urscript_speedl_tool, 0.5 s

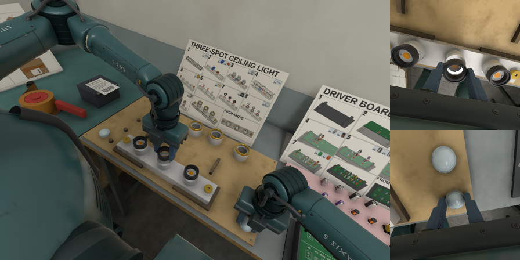R 208 496 168, 0 100 0, 86 0 -50, 34. L -34 420 328, 0 100 0, 87 0 -50, 42. Base. Camera 512, 9 70 71, 99 -13 0

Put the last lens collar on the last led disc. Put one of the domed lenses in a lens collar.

speedl(in_tool([0.000, 0.000, 0.000, 0.00, 0.00, 0.00]), a=5) # right
rq_move(255) # right
speedl(in_tool([0.001, -0.002, 0.015, 0.00, 0.00, 0.00]), a=5) # left
rq_move(181) # left
set_base([0.000, 0.000, 0.000])
